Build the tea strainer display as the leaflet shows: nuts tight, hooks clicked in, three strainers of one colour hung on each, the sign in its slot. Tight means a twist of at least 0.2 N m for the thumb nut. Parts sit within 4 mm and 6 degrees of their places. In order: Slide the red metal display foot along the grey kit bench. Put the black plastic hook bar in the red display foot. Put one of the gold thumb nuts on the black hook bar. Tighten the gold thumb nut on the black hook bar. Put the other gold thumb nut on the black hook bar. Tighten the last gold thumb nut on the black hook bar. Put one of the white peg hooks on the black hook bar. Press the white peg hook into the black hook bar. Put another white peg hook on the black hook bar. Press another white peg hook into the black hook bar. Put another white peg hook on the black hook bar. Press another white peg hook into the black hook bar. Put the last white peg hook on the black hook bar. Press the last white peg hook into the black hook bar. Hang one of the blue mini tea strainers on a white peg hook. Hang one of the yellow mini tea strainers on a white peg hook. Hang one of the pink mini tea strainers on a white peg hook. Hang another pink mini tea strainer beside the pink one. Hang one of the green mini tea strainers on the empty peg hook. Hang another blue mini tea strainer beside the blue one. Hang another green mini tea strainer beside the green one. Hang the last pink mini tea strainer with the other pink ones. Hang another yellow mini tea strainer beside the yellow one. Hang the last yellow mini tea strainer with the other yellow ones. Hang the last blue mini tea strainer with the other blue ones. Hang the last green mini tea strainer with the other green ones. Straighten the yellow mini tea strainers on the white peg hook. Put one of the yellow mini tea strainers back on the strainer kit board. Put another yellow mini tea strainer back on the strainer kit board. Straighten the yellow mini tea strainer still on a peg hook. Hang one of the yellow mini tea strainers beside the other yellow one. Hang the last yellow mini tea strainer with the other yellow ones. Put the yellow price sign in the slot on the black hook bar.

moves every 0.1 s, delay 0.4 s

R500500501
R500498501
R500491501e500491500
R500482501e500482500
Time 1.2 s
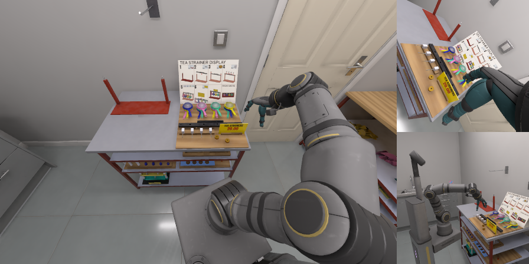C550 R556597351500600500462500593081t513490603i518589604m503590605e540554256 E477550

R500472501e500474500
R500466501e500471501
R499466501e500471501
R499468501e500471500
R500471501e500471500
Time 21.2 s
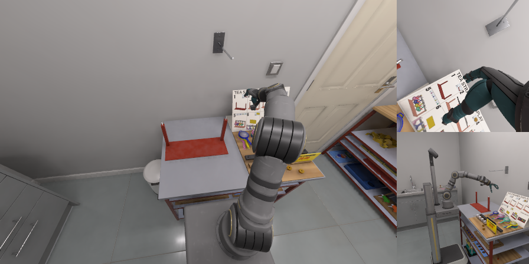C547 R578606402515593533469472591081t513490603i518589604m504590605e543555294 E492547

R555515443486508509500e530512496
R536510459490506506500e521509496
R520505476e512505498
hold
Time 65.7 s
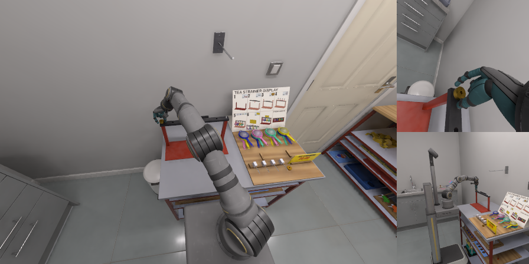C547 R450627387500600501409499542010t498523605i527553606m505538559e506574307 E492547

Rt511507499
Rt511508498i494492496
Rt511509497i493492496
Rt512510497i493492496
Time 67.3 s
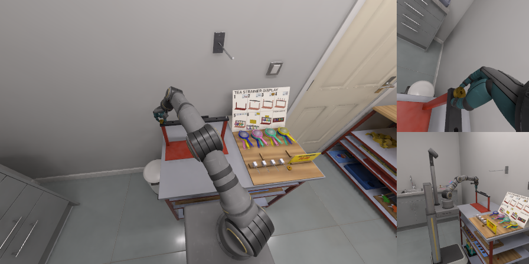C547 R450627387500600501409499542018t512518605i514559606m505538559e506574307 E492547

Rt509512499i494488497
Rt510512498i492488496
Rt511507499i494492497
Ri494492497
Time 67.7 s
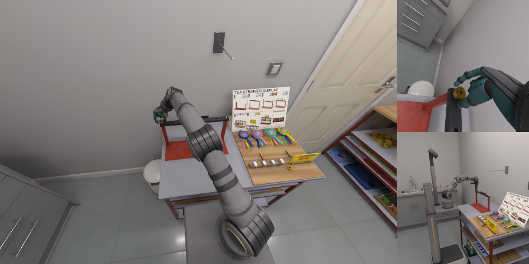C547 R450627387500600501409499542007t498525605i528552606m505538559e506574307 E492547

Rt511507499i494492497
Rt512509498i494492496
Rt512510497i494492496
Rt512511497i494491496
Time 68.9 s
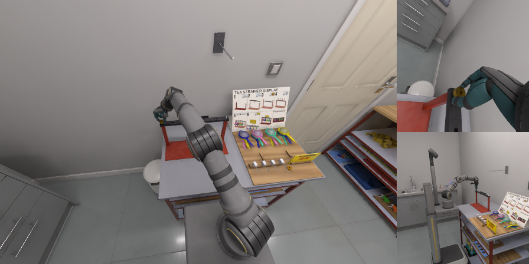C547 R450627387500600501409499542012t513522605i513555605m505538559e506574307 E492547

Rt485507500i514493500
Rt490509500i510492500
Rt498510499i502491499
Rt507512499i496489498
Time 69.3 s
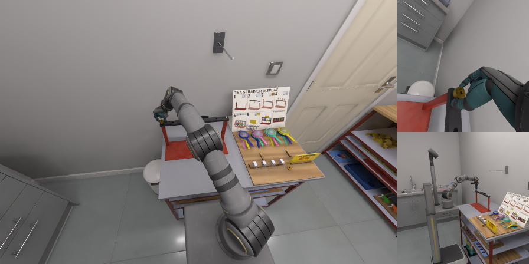C547 R450627387500600501409499542018t510518605i516559606m505538559e506574307 E492547

Rt510512499i492487497
Rt511507500i494491498
Ri494492497
Rt511507499i494492496
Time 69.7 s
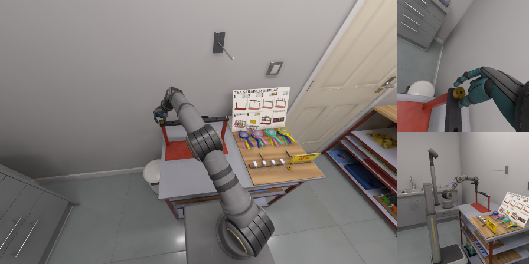C547 R450627387500600501409499542005t498527605i527550605m505538559e506574307 E492547

R501500500t512508498i494492496
Rt512509497i494492496
Rt512510497i494491496
Rt511512496i494490496
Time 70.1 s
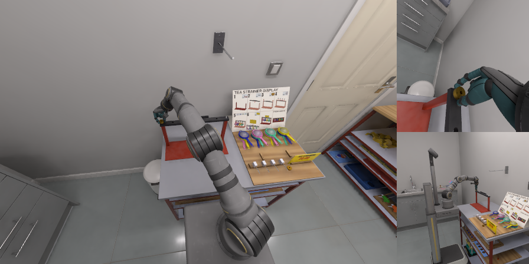C547 R450627387500600501409499542005t501526605i524550606m505538559e506574307 E492547

Rt510512496i494489496
Rt509513496
Rt504499500i497501500
Rt501496500i499504500
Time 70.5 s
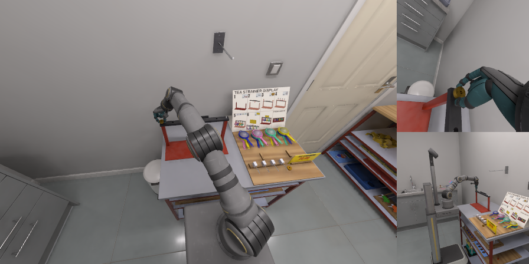C547 R450627387500600501409499542010t507523605i519553606m505538559e506574307 E492547

Rt500496500i500505500
Rt496497500i505503500
Rt490501500i511500500
Rt485505500i514495500
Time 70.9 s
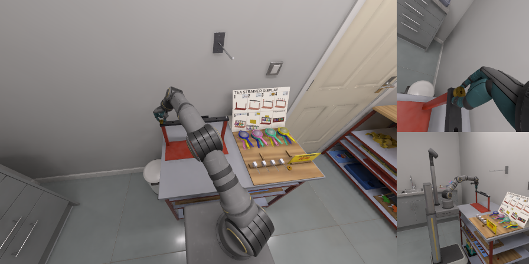C547 R450627387500600501409499542013t513521605i512556606m505538559e506574307 E492547

Rt486508500i512493500
Rt494509499i505492499
Rt503511499i498489498
Rt510513499i493487497
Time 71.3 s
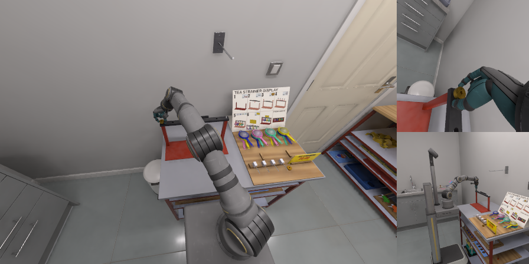C547 R450627387500600501409499542017t507518605i519559606m505538559e506574307 E492547

Rt512508500
Ri494492497
Rt511507499i494492497
Rt511508498i494492496
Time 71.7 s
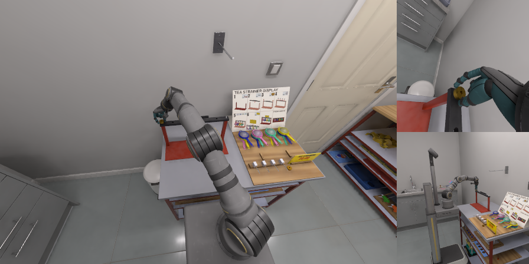C547 R450627387500600501409499542003t499528605i527549605m505538559e506574307 E492547

Rt511509497i493492496
Rt512510497i493492496
Ri493491496
Rt511512496i495490496
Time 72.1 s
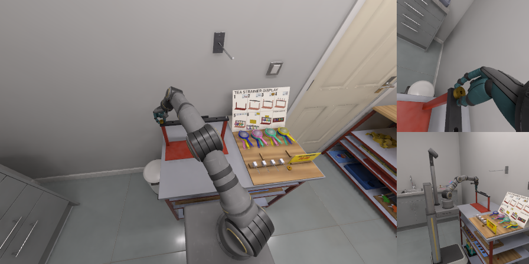C547 R450627387500600501409499542006t502526605i524550606m505538559e506574307 E492547

Ri496489496
Rt504500500i497501500
Rt502498500i498503500
Rt501496500i500505500
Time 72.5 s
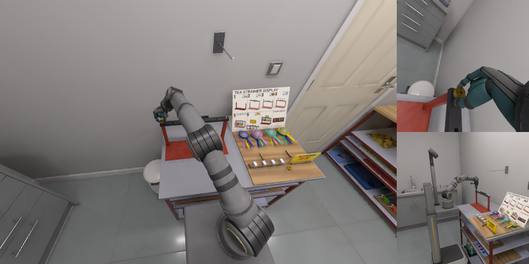C547 R450627387500600501409499542011t508522605i517554606m505538559e506574307 E492547

Rt498497500i502503500
Rt492499500i508501500
Rt486503500i513496500
Rt485507500i513493500
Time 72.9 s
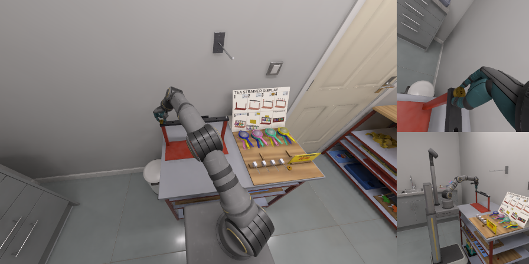C547 R450627387500600501409499542014t513520605i513557606m505538559e506574307 E492547

Rt491509500i508492500
Rt500510500i501491499
Rt508512499i495488497
Rt511513498i493488496
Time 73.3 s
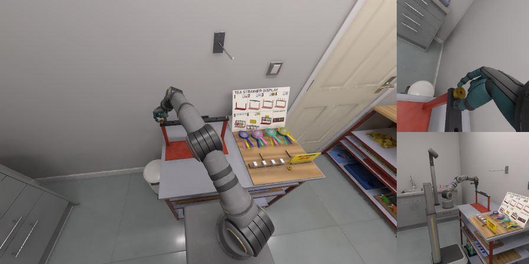C547 R450627387500600501409499542016t504519605i522557606m505538559e506574307 E492547

Rt511508499i494491497
Ri494492497
Rt511507499i494492497
Rt511508498i493492496
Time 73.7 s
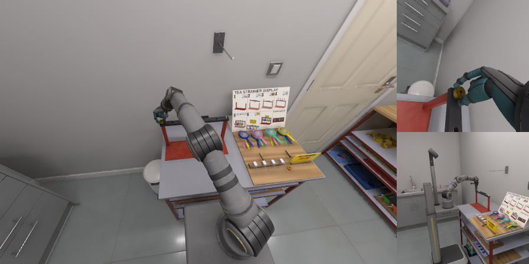C547 R450627387500600501409499542003t500528605i526548605m505538559e506574307 E492547

Rt512509497i493492496
Rt512510497i493492496
Rt511512496i494491496
Rt510513496i495489496
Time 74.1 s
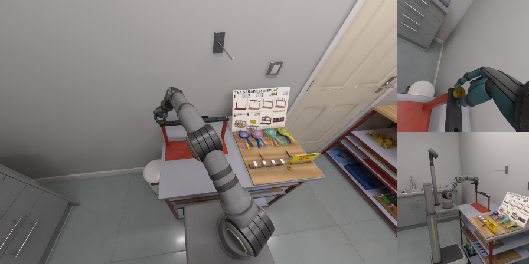C547 R450627387500600501409499542006t502525605i524550606m505538559e506574307 E492547

hold
Rt503499500i497502500
Rt501496500i499505500
Rt499496500i500505500
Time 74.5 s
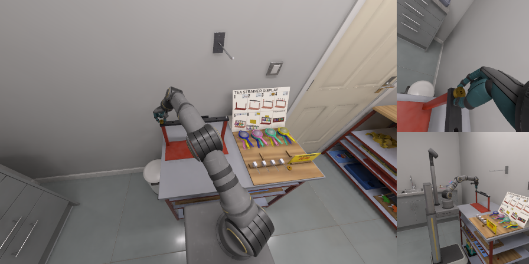C547 R450627387500600501409499542011t510522605i516554606m505538559e506574307 E492547

Rt494498500i505503500
Rt488502500i511498500
Rt485506500i514494500
Rt489508500i511492500
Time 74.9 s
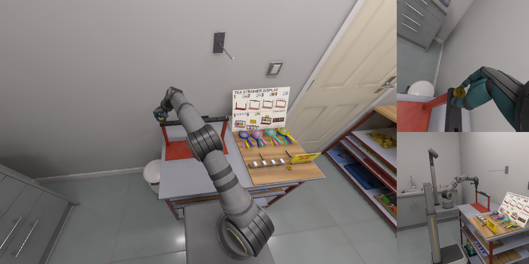C547 R450627387500600501409499542015t513520605i513557606m505538559e506574307 E492547

Rt496509499i504492499
Rt505512499i497489498
Rt510513499i493487497
Rt511508500i494491498
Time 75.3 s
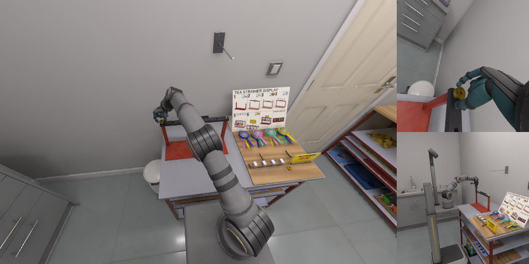C547 R450627387500600501409499542013t501521605i525556606m505538559e506574307 E492547

Ri494492497
Rt511507499
Rt511508498i494492496
Rt511509497i493492496
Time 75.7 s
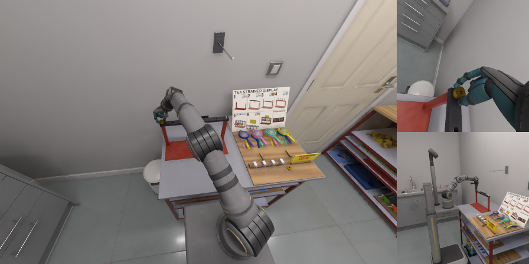C547 R450627387500600501409499542003t500528605i526548605m505538559e506574307 E492547

Rt512510497i493492496
Ri493491496
Rt511512496
Ri496489496
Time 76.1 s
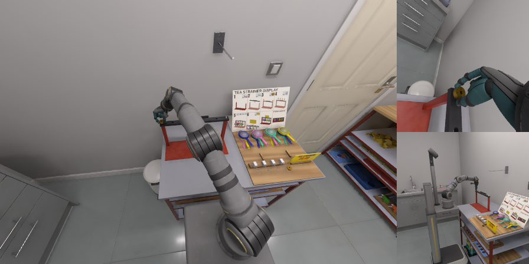C547 R450627387500600501409499542007t503525605i523550606m505538559e506574307 E492547

Rt504500499i497501500
Rt502497500i498504500
Rt501496500i500505500
Rt497497500i503503500
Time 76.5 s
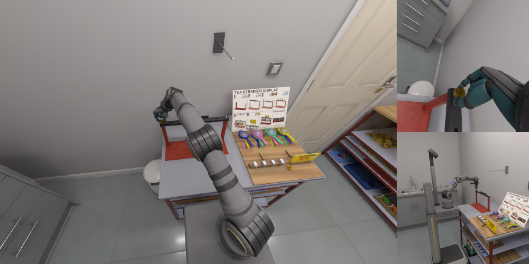C547 R450627387500600501409499542011t511522605i515554606m505538559e506574307 E492547

Rt491500500i509500500
Rt485504500i513496500
Rt486508500i513493500
Rt492509500i507492500
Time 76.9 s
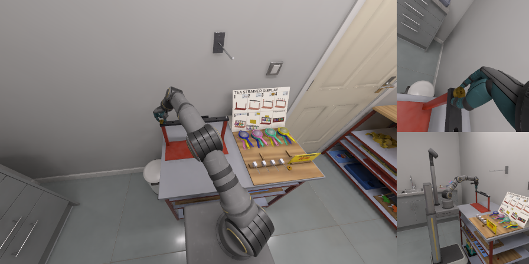C547 R450627387500600501409499542016t514519605i513558606m505538559e506574307 E492547

Rt502511500i500490499
Rt509513499i494488497
R501500500t510512498i492488496
Rt511507499i494491497
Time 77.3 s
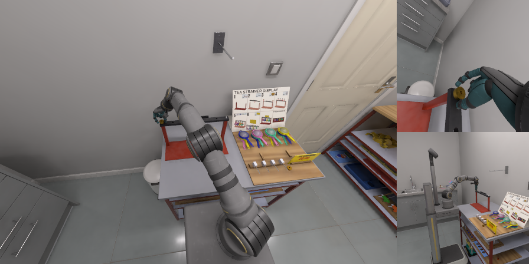C547 R450627387500600501409499542011t499522605i527555606m505538559e506574307 E492547

Ri494492497
Rt511507499
Rt511509498i493492496
Rt512510497i493492496
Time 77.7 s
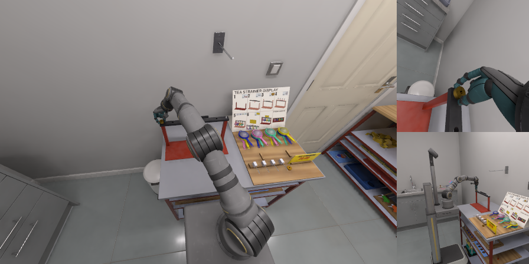C547 R450627387500600501409499542003t500528605i525549606m505538559e506574307 E492547

Rt512511497i493491496
Rt511512496
Rt510513496i496489496
hold
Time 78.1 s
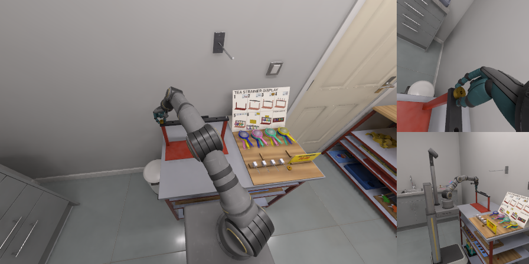C547 R450627387500600501409499542008t504524605i522551606m505538559e506574307 E492547

Rt503498500i497502500
Rt502495500i499505500
Rt499496500i501504500
Rt494498500i507502500
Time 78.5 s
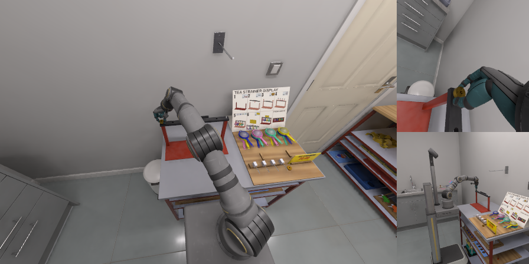C547 R450627387500600501409499542011t511522605i514554606m505538559e506574307 E492547

Rt487503500i512498500
Rt485507500i515494500
Rt489508500i509493500
Rt498510499i503491499
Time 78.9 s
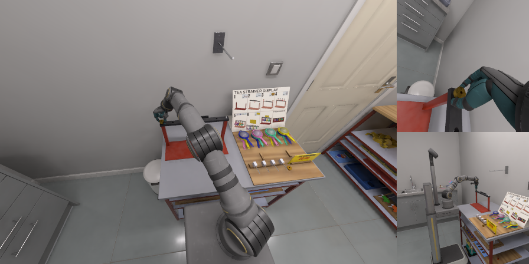C547 R450627387500600501409499542017t513518605i513559606m505538559e506574307 E492547

Rt506512499i495488497
Rt510513498i493487496
R501499500500500501500t511507500i494491498
Ri494492497
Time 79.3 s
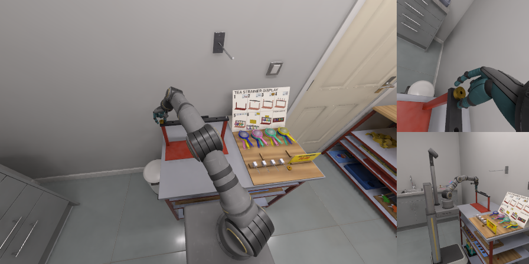C547 R450627387500600501409499542009t498524605i528553606m505538559e506574307 E492547

Rt511507499i494492497
Rt511508498i493492496
Rt512509497i493492496
Rt512510497i493491496
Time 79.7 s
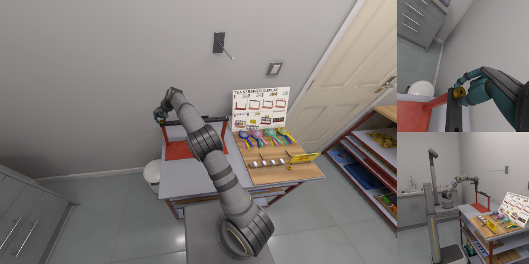C547 R450627387499600501409499542004t501527605i526549606m505538559e506574307 E492547

Rt512511496i494490496
Ri495489496
Rt509513496
Rt504499500i497501500
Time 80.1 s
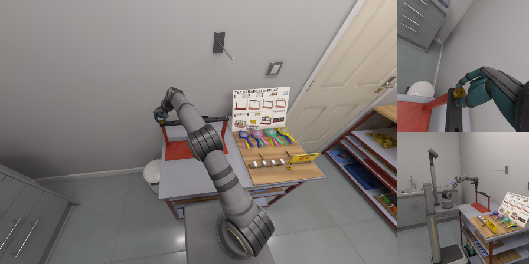C547 R450627387499600501409499542009t505524605i521552606m505538559e506573307 E492547

Rt502496500i499504500
Rt501495500i500504500
Rt496497500i504503500
Rt489501500i510499500
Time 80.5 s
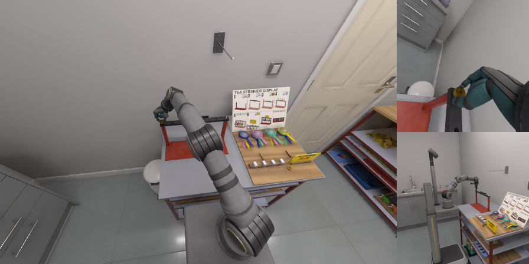C547 R450627387499600501409499542012t512522605i513555606m505538559e506573307 E492547

Rt485506500i514495500
Rt486508500i512493500
Rt494509500i505492499
Rt503511499i498490498
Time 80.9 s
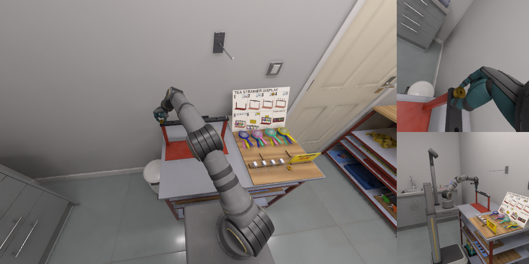C547 R450627387499600501409499542018t512518605i515559606m505538559e506573307 E492547

Rt510513499i493487497
Rt512508499i494490497
hold
Ri494492497
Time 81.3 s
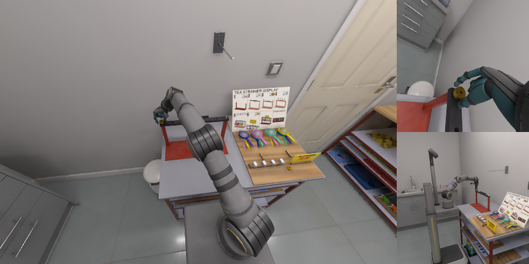C547 R450627387499600501409499542007t497525605i528551606m505538559e506573307 E492547

Rt510508498i493492496
Rt511508498
Rt512509497i493491496
Rt512511497i493491496
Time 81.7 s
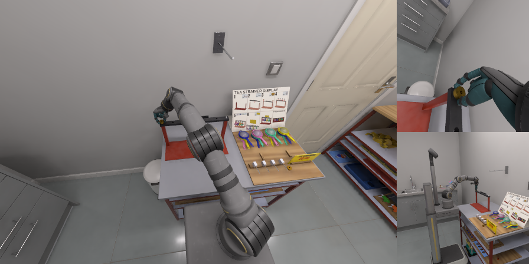C547 R450627387499600501409499542004t501527605i526549605m505538559e506573307 E492547

Rt512512497
Ri496489496
Rt505500500i497500500
Rt503497500i498503500
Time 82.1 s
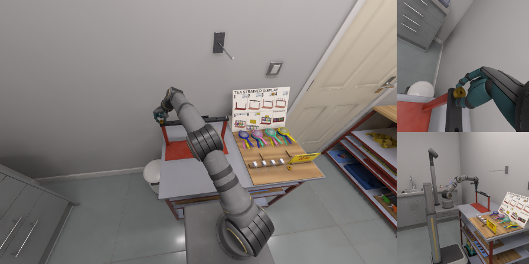C547 R450627387499600501409499542009t506523605i520553606m505538559e506573307 E492547

Rt502495500i499504500
Rt499496499i502503499
Rt492499499i507501499
Rt486503500i513497500
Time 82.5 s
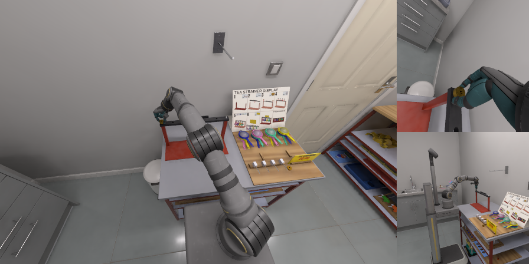C547 R450627387499600501409499542013t512522605i513556606m505538559e506573307 E492547

Rt485507500i513493500
Rt491509500i508492500
Rt500511500i501490499
Rt508512499i495488497
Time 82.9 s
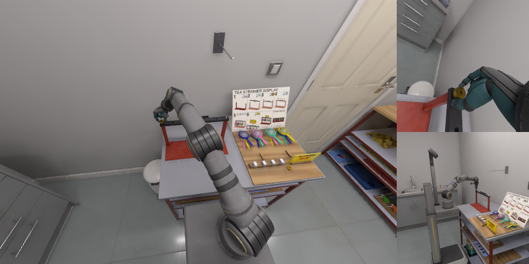C547 R450627387499600501409499542017t509518604i517559605m505538559e506573307 E492547

Rt510512499i493488497
Rt511507499i494491497
Ri494492497
Rt511507499i493492497
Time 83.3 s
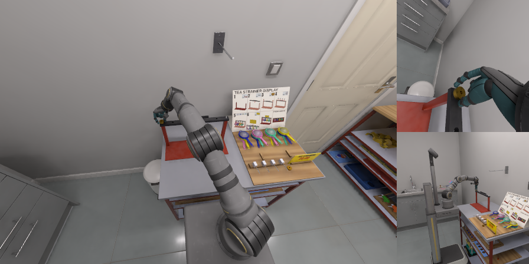C547 R450627387499600501409499542004t498527605i527550605m505538559e506573307 E492547

Rt511508498i493492496
Rt512509497i493492496
R501500501t512510497i494491496
Rt511512496i494490496
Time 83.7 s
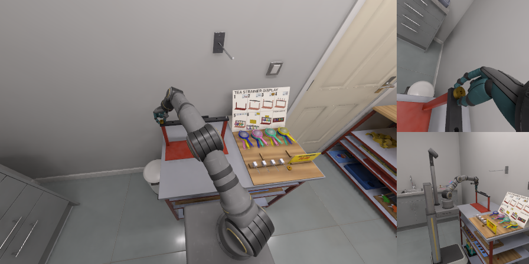C547 R450627387499600501409499542005t502526605i525549605m505538559e506573307 E492547

Rt510513496i495489496
hold
Rt503499500i497502500
Rt501496500i499505500
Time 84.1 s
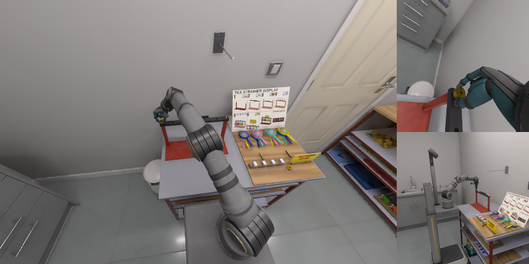C547 R450627387499600501409499542011t508522605i518553606m505538559e506573307 E492547

Ri501504500
Rt495497500i506502500
Rt489501500i512498500
Rt484505500i514494500
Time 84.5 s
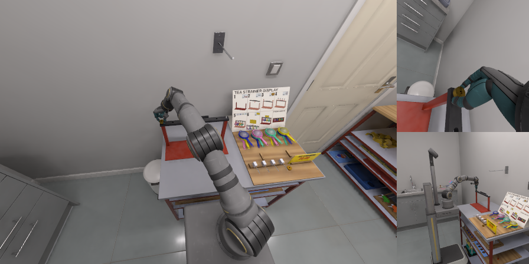C547 R450627387499600501409499542013t513521605i512556606m505538559e506574307 E492547

Rt487508500i510493500
Rt495509499i503492499
Rt505512499i497489498
Rt510513499i493487497
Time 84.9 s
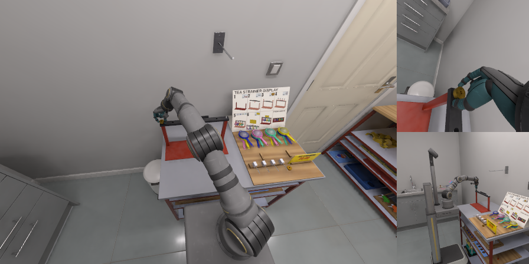C547 R450627387499600501409499542016t507519605i520558606m505538559e506574307 E492547

Rt511507500i494491498
Rt511507500i494491497
Rt511507499i494492496
Rt511508498i494491496
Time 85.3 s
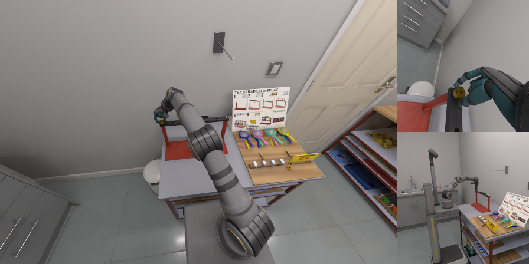C547 R450627387499600501409499542003t499528605i526549605m505538559e506574307 E492547

Rt512508498i493492496
Rt513509497i493491496
Rt513510497i493490496
Rt513511497i495489496
